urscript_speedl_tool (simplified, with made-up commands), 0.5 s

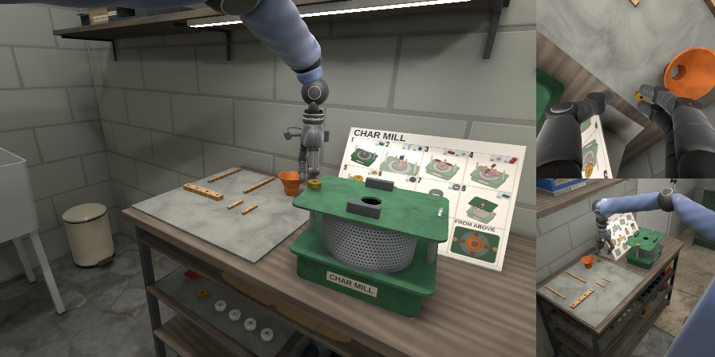R 130 325 867, -1 100 0, -4 0 100, 41, tips 0 -32 176, 15 31 178, -15 31 178. Base. Camera 433, 0 35 94, 100 -1 0

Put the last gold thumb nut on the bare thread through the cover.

speedl(in_tool([-0.057, 0.075, 0.075, 0.00, 0.00, 0.28]), a=5)
rq_move(186)
set_thumb([0.000, 0.000, 0.000])
set_index([0.000, 0.000, 0.000])
set_middle([0.000, 0.000, 0.000])
set_base([0.000, 0.000, 0.000])
